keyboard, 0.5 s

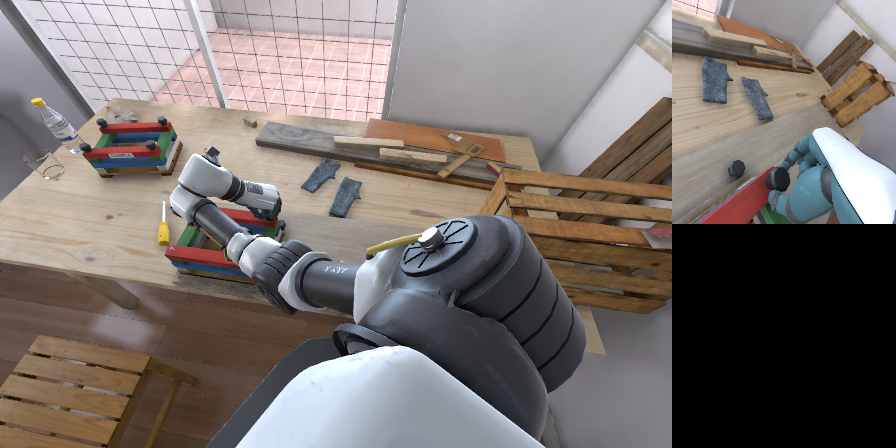R -185 635 497, 0 100 0, 95 0 32, 14, tips 15 27 124, 15 68 125, 7 45 63, -10 43 56, -22 42 51. Base. Head -51 54. Camera 793, 0 81 59, 100 0 0

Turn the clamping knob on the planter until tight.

> a1 r1 w1 q29 z14 thumb -2 -20 2 index -1 17 2 middle 0 -1 6 ring 0 -1 3 little 1 -2 3
